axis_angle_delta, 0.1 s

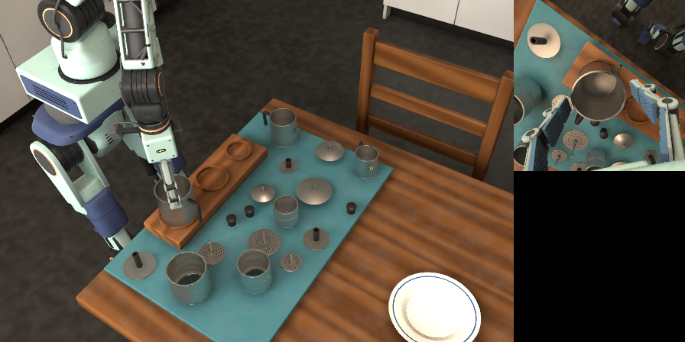R 346 -109 145, 1 1 -100, -76 65 0, 96. Base. Camera 1032 -655 1090, -43 53 -74, 82 57 -7

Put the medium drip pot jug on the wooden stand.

position: 0.3 1.9 1.9; rotation: 0.00 0.00 1.00 2.8
